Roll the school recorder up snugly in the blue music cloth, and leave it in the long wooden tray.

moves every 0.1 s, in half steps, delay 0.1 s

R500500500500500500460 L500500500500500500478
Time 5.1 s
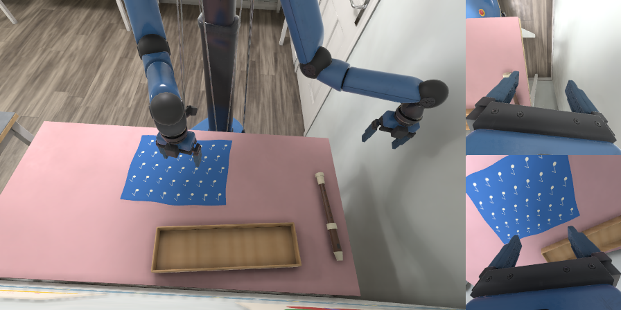C559 R465657336500600500597500474094e441614411 L635663360500600500597500474094e570616404

R494500500500490500460 L495500496500498500500
R486502498500476500460 L489502489500496500500
R476504495500468500460 L484504481500496500500
R470506494500466500460 L478504474500494500500
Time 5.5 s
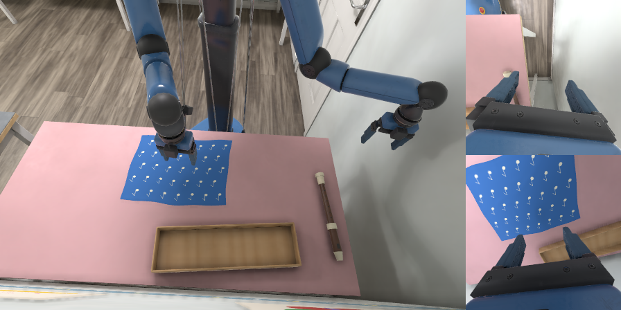C559 R462657336500600500599500489061e439614411 L633663357500600500597500476083e569616404

R462508493500466500463 L475506466500494500500
R456508491500464500500 L470508462500494500500
R454508490500464500500 L469506459500494500500
R453508489500466500500 L467508458500494500500
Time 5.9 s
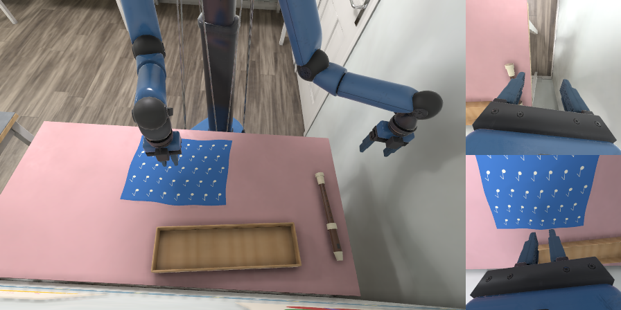C559 R453659334500600500599500517024e436615411 L627665349500600500598500481072e566616400

R452510491500466500500 L467508458500494500500
R454508490500466500500 L468508461
R454508490500466500500 L469506459498496499500
R453508489499466502500 L469508459498494499500
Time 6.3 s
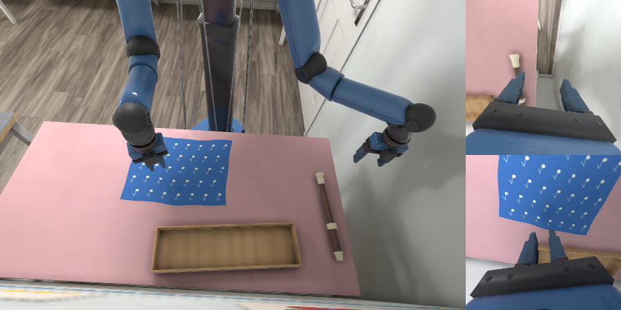C559 R443661332500600500592499539024e432615410 L620666341500600501599500484072e564615398

R452510491499466502500 L468508461499494502500
R452508491500464500500 L469506459499494502500
R454508490500464500500 L469506459500494500500
R454508490500466500500 L467508458500494500500
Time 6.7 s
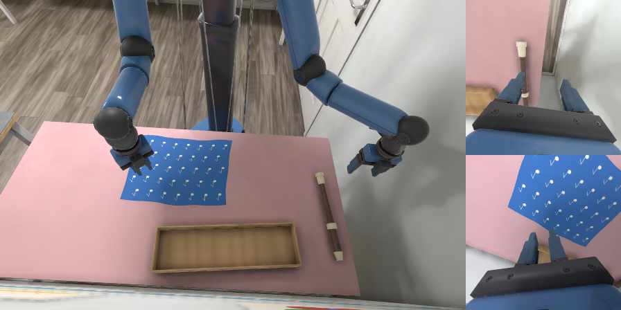C559 R433663329500600500578500563024e428614409 L613668332500600500599500489072e562614393

R452508491498466499500 L467508458500494500500
R453508489498466499500 L469508459498494499500
R454510490500466500500 L469506459498494499500
R454508490499466502500 L468508461500496500500
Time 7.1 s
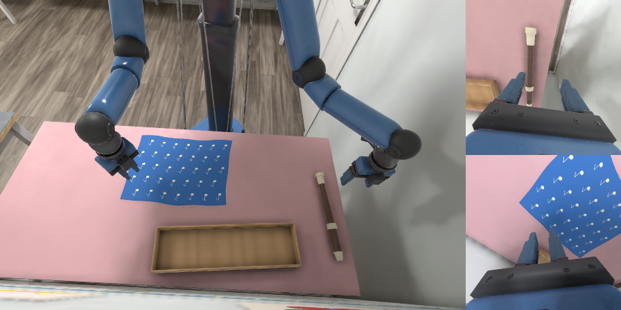C559 R422665327501600500559500581024e424613407 L606670323500600500600500494072e560613389

R454508492499466502500 L468508461500496500500
R454508492500466500500 L469506459500494500500
R456508491500466500500 L470506462499494502500
R464506492500464500500 L476506469499494502500
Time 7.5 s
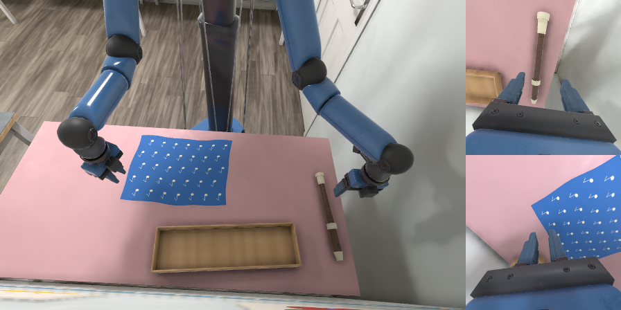C559 R412667325500600500535500594024e420611405 L599672314500600501600500498072e558610383

R472504495500464500500 L482504475498494499500
R480502496499466502500 L487502484498494499500
R488502497499476502500 L491500490500496500500
R496500500
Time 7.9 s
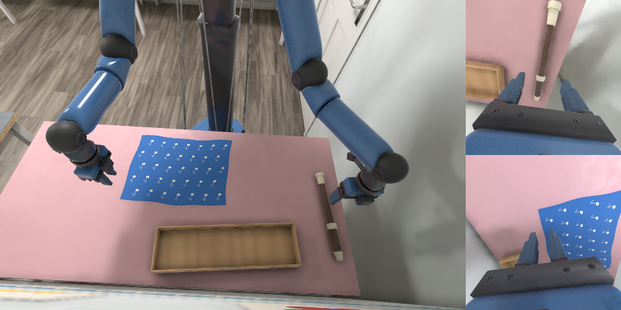C559 R406669324500600500509500600024e417609403 L595673309500600500600500502072e558607379

R499498502500498500500 L500500500
hold
R502500501
R502504501 L500504500
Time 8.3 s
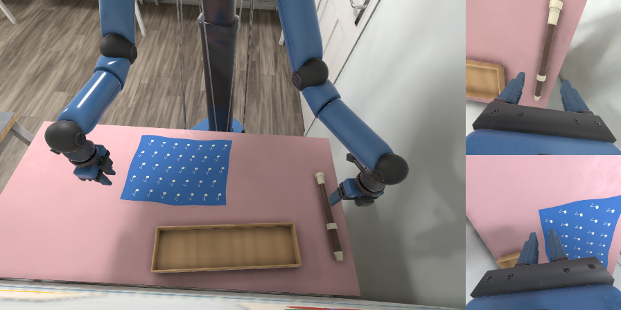C559 R406669324500600500507500600024e417609403 L595673308500600500600500503072e557607378

R500516500e499518502 L499516502e499518502
R500532500e499536502 L499530502e499536502
R500544500e499544502 L500544500e500544500
R500550500e500542500 L501552498e501540498
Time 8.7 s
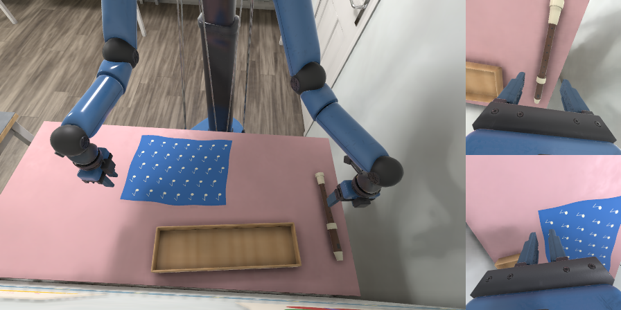C559 R406674324500600500507500600024e417613403 L595678308500600500600500503072e557611379

R500548500e500540500 L500550500e500540500
R500542500e500540500 L500542500e500540500
R500540500e499542502 L500538500e500542500
R500540500e499542502 L500538500e500544500
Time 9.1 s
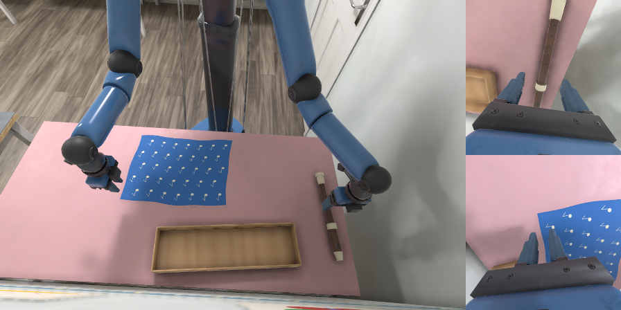C559 R406686324500600500507500600024e417625403 L595690308500600500600500503072e558622378

R500540500e499542502 L500540500e499542502
R500534500e499542502 L499536502e499542502
R500522500e499538502 L499524502e499538502
L502508501
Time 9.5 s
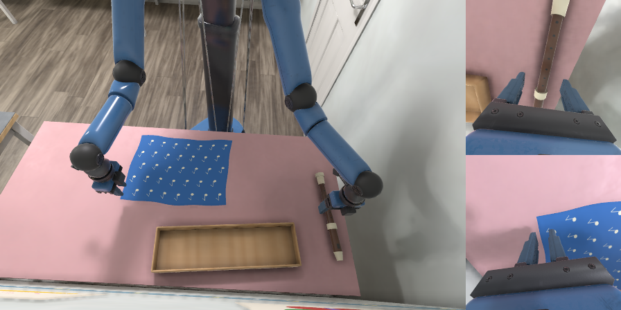C559 R406693324500600500507500600024e417634403 L595698308500600500600500503072e557631379

hold
hold
hold
hold
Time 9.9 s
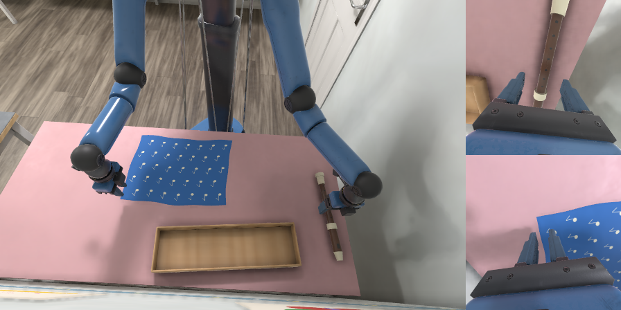C559 R406693324500600500507500600024e417634403 L595698308500600500600500503072e558631378

L500516496
L499532493500500500494
L498534495
L501530498498500499484
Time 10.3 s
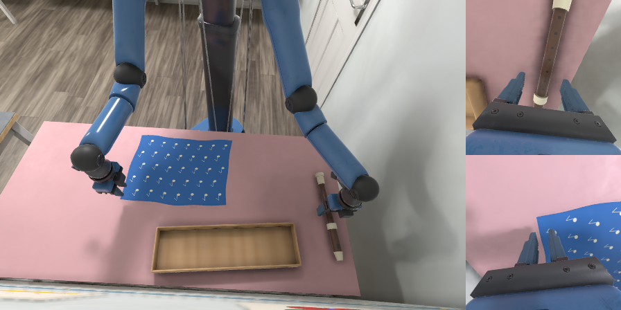C559 R406693324500600500507500600024e417634403 L595703307500600500600500503072e558630377

L500526500
L499518502
L500508500
hold
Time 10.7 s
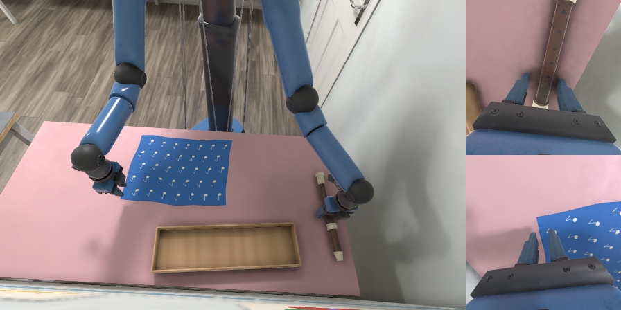C559 R406693324500600500507500600024e417634403 L595708307500600500600500503056e558629376

hold
L499500502500500500460
L499500502500500500460
L500500500500500500460
hold
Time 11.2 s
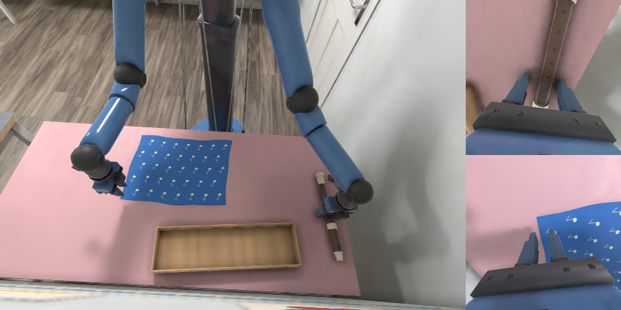C559 R406693324500600500507500600024e417634403 L595708307500600500600500503056e559629376

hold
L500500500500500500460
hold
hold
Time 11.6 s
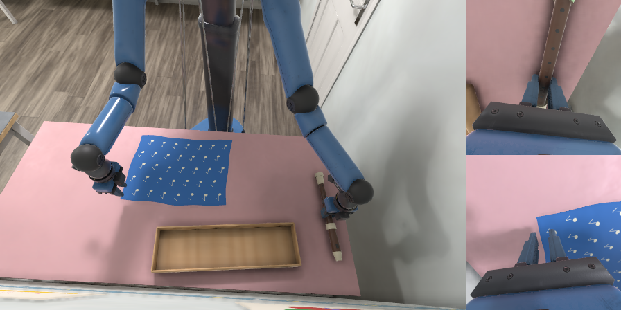C559 R406693324500600500507500600024e417634403 L595708307500600500600500503022e559629376

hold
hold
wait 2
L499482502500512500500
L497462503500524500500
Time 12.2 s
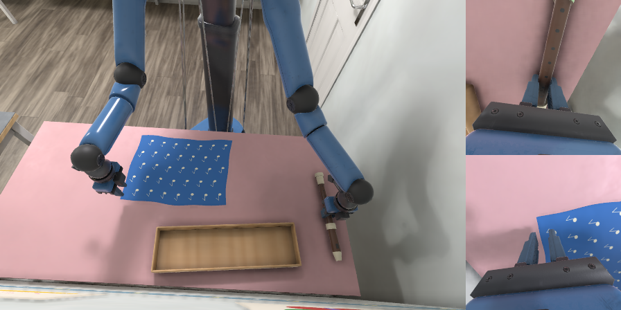C559 R406693324500600500507500600024e417634403 L595707307500600500600500501022e559629376

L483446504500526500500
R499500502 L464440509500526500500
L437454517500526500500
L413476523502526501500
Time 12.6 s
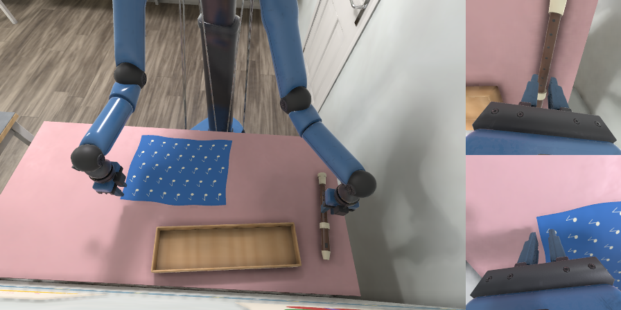C559 R406693324500600500507500600024e417634403 L589696309501600499598499481023e555634380

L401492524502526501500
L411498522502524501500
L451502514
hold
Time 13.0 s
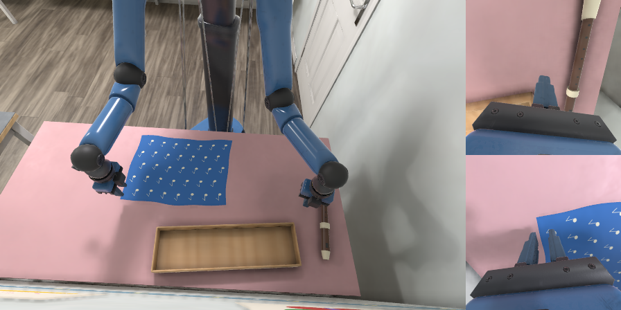C559 R406694324500600500507500600024e417634403 L570694314501600500593499464000e544642388

hold
L517502496500494500540
L534506490500490500540
L549510486500488500540
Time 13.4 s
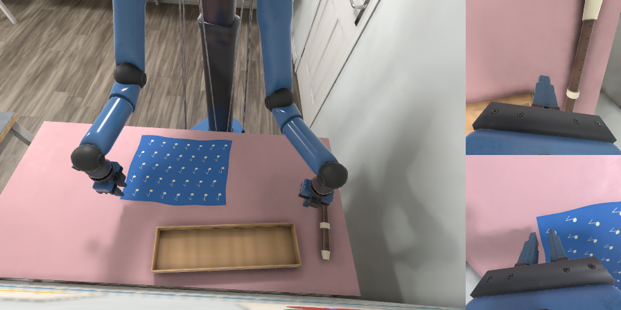C559 R406693324500600500507500600024e417634403 L572694313501600500594499466000e544642389

L561512484500488500540
L563510483500488500540
L559510483500488500539
L547508487500488500500
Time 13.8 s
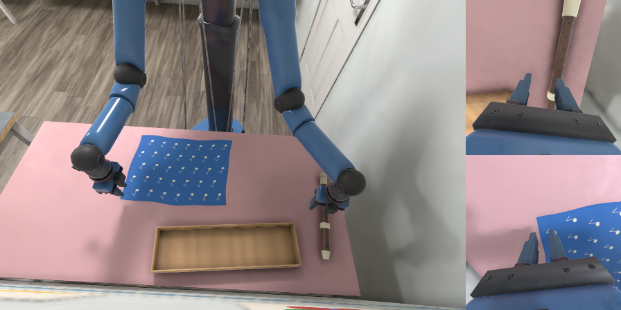C559 R406693324500600500507500600024e417634403 L585697309500600501597500475055e551637383

L532504491498488499500
L517500496
L504498500500498500500
hold
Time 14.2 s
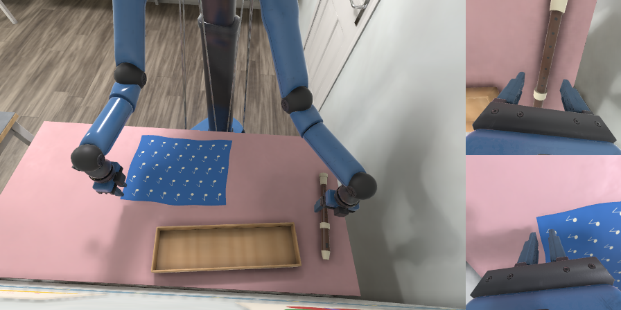C559 R406693324500600500507500600024e417634403 L591698308500600500598500482073e556633379

hold
L498516499
L498530499498500499493
L497534501
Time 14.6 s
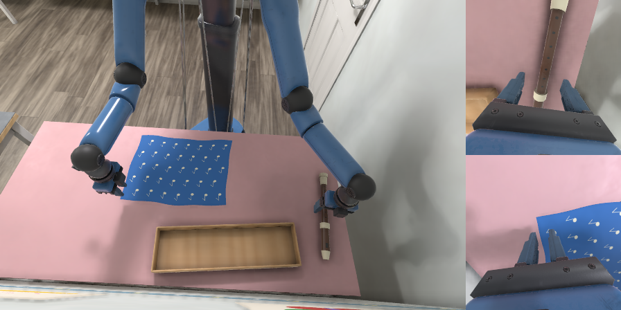C559 R406693324500600500507500600024e417634403 L591701307500600500598500482073e556632379

L499532502500500500484
L500526500
L500518500
L499510502
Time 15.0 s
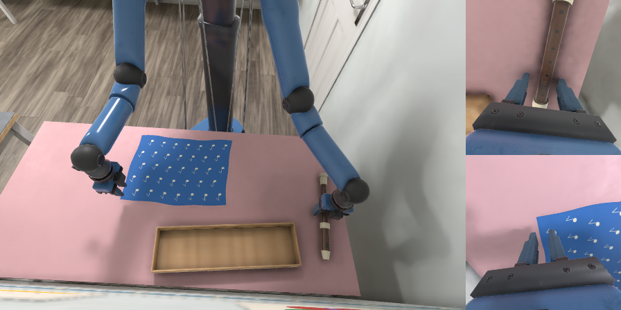C559 R406693324500600500507500600024e417634403 L591707308500600500598500482057e556631377

hold
hold
L500498500500500500460
L500500500500500500460
L500500500500500500460
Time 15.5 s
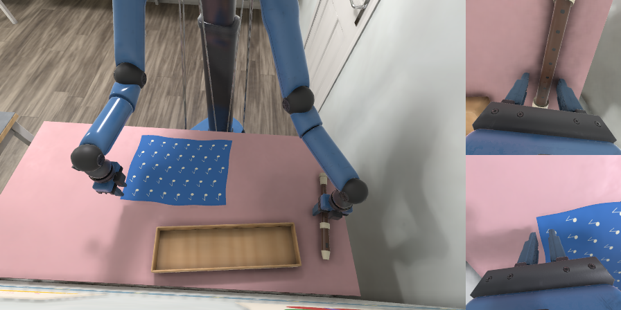C559 R406693324500600500507500600024e417634403 L591708308500600500598500482057e556631378

L500500500500500500460
L500498500500500500463
hold
hold
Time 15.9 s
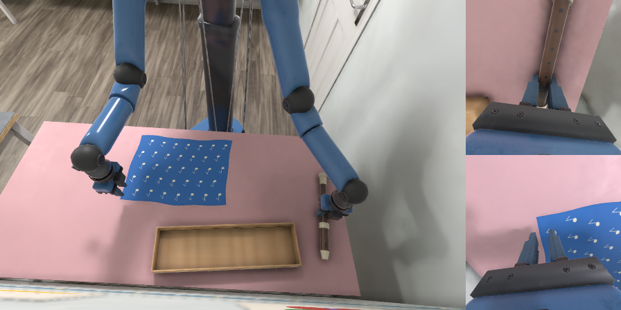C559 R406693324500600500507500600024e417634403 L591708308500600500598500482022e556631377

hold
hold
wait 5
L499478502500510500500
L495458502500522500500
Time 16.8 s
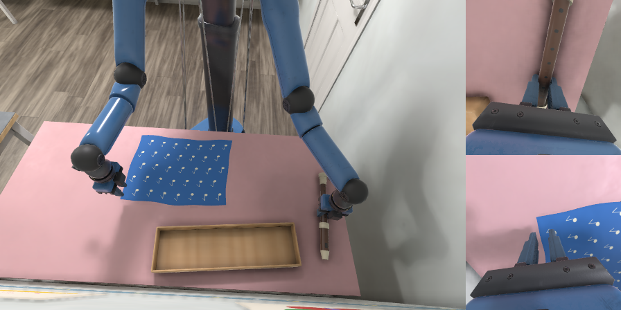C559 R406693324500600500507500600024e417634403 L591708308500600500598500482022e556631377

L480444507500524500500
L461440512500524500500
L431456519500524500500
L408478525502526501500
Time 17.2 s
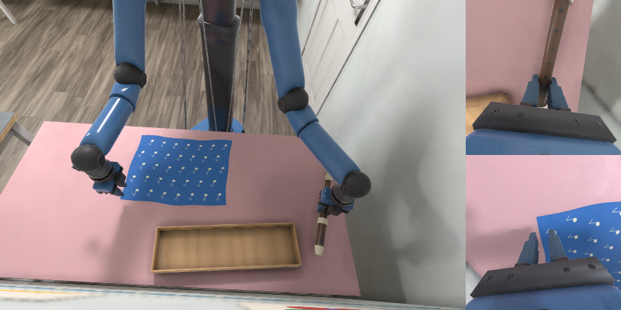C559 R406693324500600500507500600024e417634403 L587697309500600499594499465022e552636382

L396492527502526501500
L394498526500524500500
L395502528499524502500
L395502528501524503500
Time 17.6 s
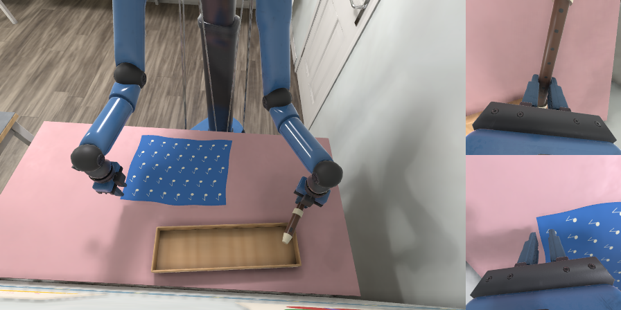C559 R406694324500600500507500600024e417634403 L562694315501600499584499445022e539646393

L395500528502524501500
L394500526500526500500
L394502528500526500500
L395500528502524501500
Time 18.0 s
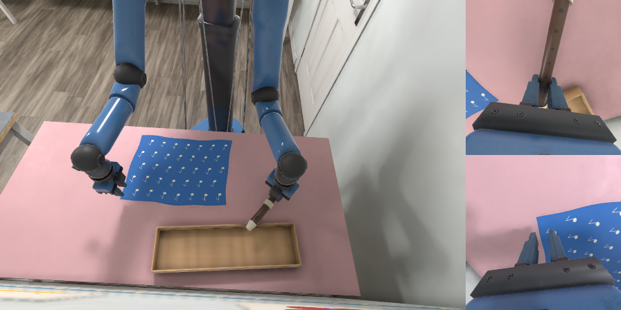C559 R406693324500600500507500600024e417634403 L539694321501600499571499430022e531649401

L396500527501524503500
L396500527499524502500
L395500528500524500500
L396500527500526500500
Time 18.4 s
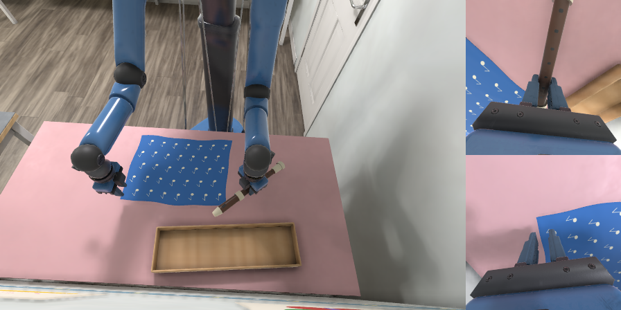C559 R406693324500600500507500600024e417634403 L518694327500600500559499419022e526651405

L396500527501526503500
L396500527501524503500
L396500527499524502500
L396500527500524500500
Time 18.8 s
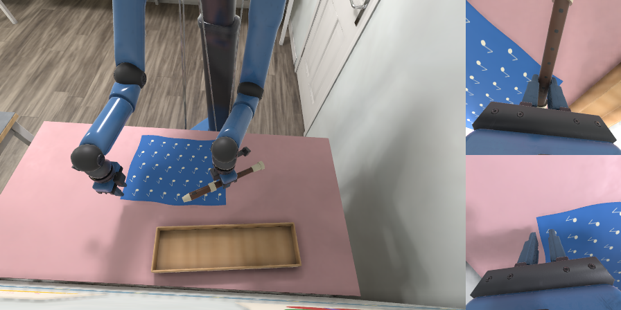C559 R406693324500600500507500600024e417634403 L495694333500600500542500409022e520651407

L394498526500524500500
L394498526501524503500
L396502527501526503500
L399504525499526502500
